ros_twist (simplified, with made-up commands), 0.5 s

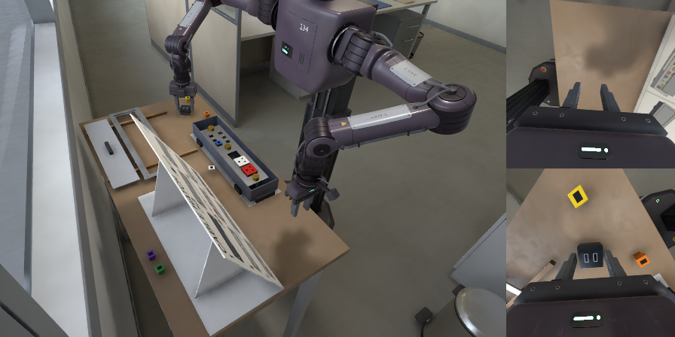R 381 -398 30, -1 0 -100, -80 61 0, 53. L 348 367 94, 0 0 -100, 100 0 0, 38. Base. Camera 841 774 830, -43 -58 -69, -83 55 6

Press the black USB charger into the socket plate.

right_twist: {linear: {x: 0.000, y: 0.020, z: 0.027}, angular: {x: 0.00, y: 0.00, z: 0.04}}
right_gripper: {position: 0.034}
left_twist: {linear: {x: 0.000, y: 0.000, z: 0.000}, angular: {x: 0.00, y: 0.00, z: 0.00}}
left_gripper: {position: 0.038}
cmd_vel: {linear: {x: 0.000, y: 0.000}, angular: {z: 0.000}}
